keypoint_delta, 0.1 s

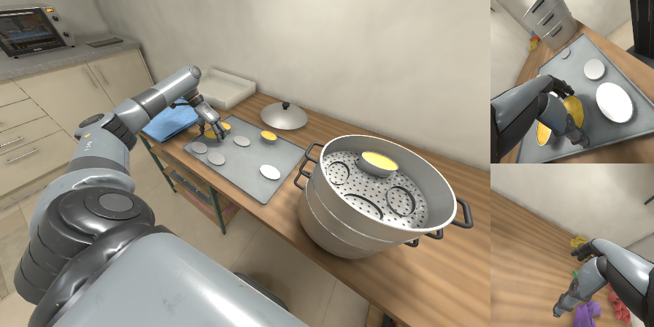R 556 194 9, 0 100 0, 82 -1 58, 96, tips 17 -13 122, 29 106 123, 6 107 125, -18 107 121. L -151 469 579, 1 100 0, -88 1 48, 89, tips 17 6 124, 28 -99 125, 6 -99 124, -13 -40 67. Base. Camera 503, 0 76 66, 100 0 0

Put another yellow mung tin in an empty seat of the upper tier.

R500500500t500500500 L500500500514499492486500508t500491500i499511500m500511500r500500499
